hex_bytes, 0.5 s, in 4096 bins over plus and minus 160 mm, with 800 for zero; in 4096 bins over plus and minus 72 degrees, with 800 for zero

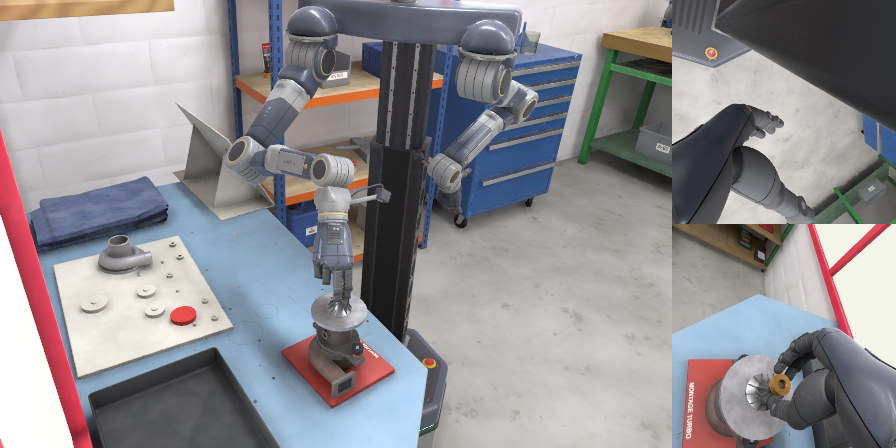R 29 665 882, 0 100 0, 6 0 -100, 25, tips 14 26 124, 24 66 125, 6 66 125, -10 43 56, -22 42 51. L 394 720 1475, 65 14 74, 28 -96 -7, 96, tips 15 12 123, 21 -106 124, 4 -106 125, -13 -107 122, -28 -104 102. Base. Camera 869, 2 50 86, 100 -3 0

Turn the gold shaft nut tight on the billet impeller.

80180580D8087FA266B9880E8018008008008008008217FF8027E48568077E18338047FF7FF800800800000800800800800800800800800800800800800800800800800800800
